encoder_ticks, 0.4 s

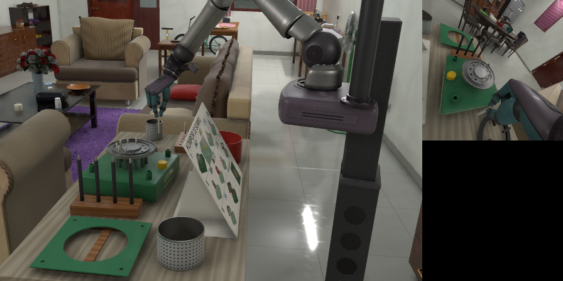R joints 15 55 -2 85 -120 -46 60, 605 -39 206, 2 3 -100, 53 84 3, 0, tips 15 39 125, 16 55 126, 6 45 65, -10 42 58, -22 41 52. Torso joints 858. Base. Camera -37 1343 666, 29 -89 -35, -95 -31 3
2222,2669,2022,3016,687,1519,2729,0,15,39,125,16,55,126,6,45,65,-10,42,58,-22,41,52,858,0,0,2048

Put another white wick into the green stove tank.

2096,2596,2056,3088,728,1605,2795,0,16,46,122,17,47,124,6,45,65,-10,42,57,-21,40,53,858,0,0,2048
